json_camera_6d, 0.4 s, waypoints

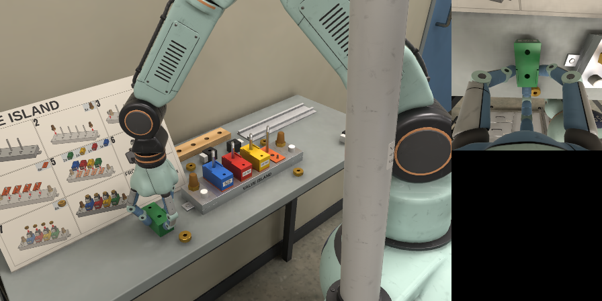R -141 145 804, 3 85 53, 98 -12 15, 36, tips 0 -26 146, 24 15 146, -21 12 146. Base. Camera 586, -3 -84 -54
{"arm": {"position": [-0.141, 0.145, 0.804], "rotation": [-0.191, -0.520, 0.832, 0.981, -0.124, 0.148], "gripper": 0.036, "thumb": [0.000, -0.026, 0.146], "index": [0.024, 0.015, 0.146], "middle": [-0.021, 0.012, 0.146]}, "base": [0.000, 0.000, 0.000]}

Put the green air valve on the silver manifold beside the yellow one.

{"arm": {"position": [-0.142, 0.125, 0.790], "rotation": [-0.192, -0.520, 0.832, 0.981, -0.124, 0.148], "gripper": 0.021, "thumb": [0.000, -0.015, 0.142], "index": [0.011, 0.006, 0.140], "middle": [-0.010, 0.006, 0.141]}, "base": [0.000, 0.000, 0.000]}
